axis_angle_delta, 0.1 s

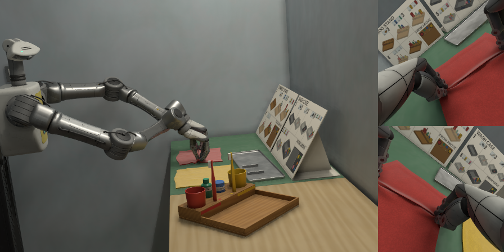R 812 -42 803, 1 0 -100, 97 -23 1, 0, tips 16 36 134, 25 50 134, 3 51 135, -11 50 131. L 852 148 803, 1 0 -100, -97 23 -1, 0, tips 17 -39 135, 26 -52 135, 8 -56 136, -11 -51 132. Base. Camera 335 -2230 1416, 19 96 -20, 97 -21 -10

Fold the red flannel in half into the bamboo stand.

right position: 0.0 0.1 3.1; rotation: 0.13 -0.60 0.79 0.1; thumb: 0.4 3.2 -1.4; index: -0.6 -1.6 -0.7; middle: 0.2 -0.9 -0.5; ring: 0.0 0.2 0.0
left position: 0.0 0.0 3.0; rotation: -0.14 -0.52 -0.84 0.1; thumb: 0.4 -3.4 -1.5; index: -0.6 1.7 -0.9; middle: -0.2 1.2 -0.6; ring: 0.0 0.0 0.0
base: 0.0 0.0 0.0
